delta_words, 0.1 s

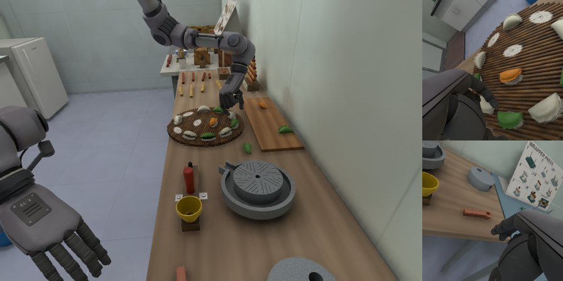R -250 375 242, 0 100 0, 88 0 -47, 96, tips 15 -12 123, 26 105 124, 5 106 125, -16 106 122, -40 102 103. L 75 406 838, 31 94 -16, 85 -19 49, 26, tips 15 -18 124, 23 -75 125, 5 -43 74, -11 -40 66, -27 -38 59. Base. Camera 483, -2 54 84, 100 4 0

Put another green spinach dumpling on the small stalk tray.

R near 1 L right 7 near 40 tipaway 7 cw 3 tipright 6 close 1t500499500i500500500m500500500r500500500l500500500 B500500500
